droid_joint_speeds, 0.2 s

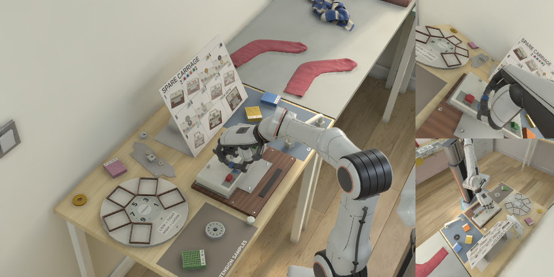R joints 59 -3 123 33 40 -78, 410 -373 70, 4 -1 -100, 93 -37 4, 2, tips 25 50 154, 26 82 156, 9 64 89, -15 60 80, -31 60 72. Torso joints 331. Base. Camera 277 847 1391, 12 -71 -70, -98 -19 1

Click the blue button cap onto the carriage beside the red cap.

[0.11, -0.01, 0.05, 0.12, 0.07, -0.29, 1.00, 0.000, 0.000, 0.000, 0.000, 0.000, 0.000, 0.000, 0.000, 0.000, 0.000, 0.000, 0.000, 0.000, 0.000, 0.000, 0.000, 0.000, 0.000, 0.00]
